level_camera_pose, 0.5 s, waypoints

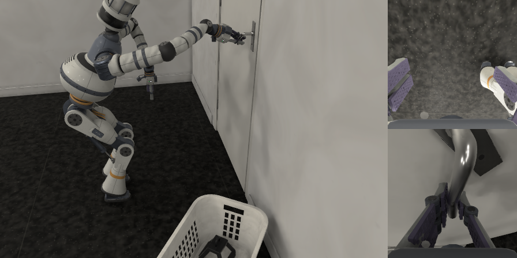R 244 565 1829, 82 43 37, -2 68 -74, 14. L -297 1029 2132, 0 100 0, 18 0 -98, 120. Camera 1533, 0 52 85, 100 1 0
R561641707582543537498568426014 L426757783500600500518500402120

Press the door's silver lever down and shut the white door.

R565643706582543538498568426000
